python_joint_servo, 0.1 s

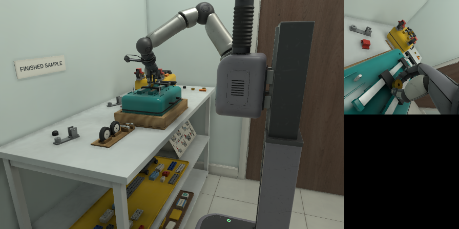R joints 148 14 33 103 -62 -83 134, 468 -145 925, -1 0 -100, 12 -99 -1, 18, tips 13 23 104, 20 52 105, 5 53 105, -9 36 47. Torso joints 636. Base. Camera -35 922 1153, 33 -89 -31, -94 -35 -1
arm.servo_j([2.589, 0.244, 0.569, 1.797, -1.076, -1.456, 2.339])
arm.gripper.move(0.018)
arm.move_thumb(0.013, 0.023, 0.104)
arm.move_index(0.020, 0.052, 0.105)
arm.move_middle(0.005, 0.053, 0.105)
arm.move_ring(-0.009, 0.036, 0.047)
torso.move(0.636)
base.move(0.000, 0.000, 0.000)

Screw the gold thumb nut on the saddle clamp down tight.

arm.servo_j([2.487, 0.130, 0.493, 1.536, -0.777, -1.652, 2.634])
arm.gripper.move(0.005)
